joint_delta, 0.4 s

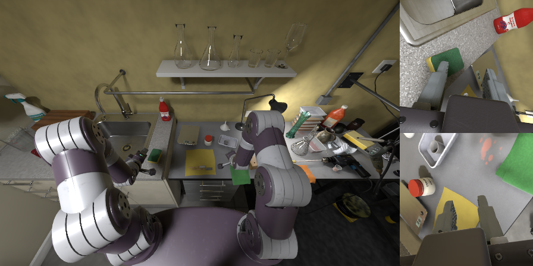R joints 0 30 35 116 1 -38 58, 463 -192 966, 60 -1 -80, -69 -52 -51, 33. L joints 29 2 49 126 -21 -53 51, 417 311 1079, 82 12 -57, 52 -58 63, 51. Torso joints 821. Base. Head 0 48. Camera 20 0 1695, 67 0 -74, 0 -100 0

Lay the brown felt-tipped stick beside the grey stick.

R547503554505499337372500 L500500500500501500500500 B500500500
